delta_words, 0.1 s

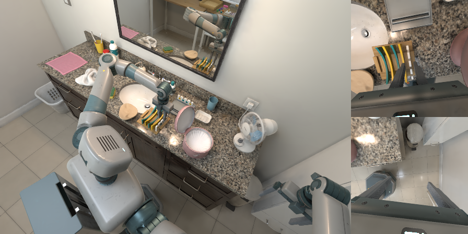R 503 731 113, 0 100 0, 67 0 -74, 128. L 1 893 660, 0 100 0, 83 0 -55, 29. Base. Camera 984, 8 80 60, 99 -10 0

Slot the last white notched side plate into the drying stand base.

R right 0 L right 1 down 4 tipaway 0 B500500500
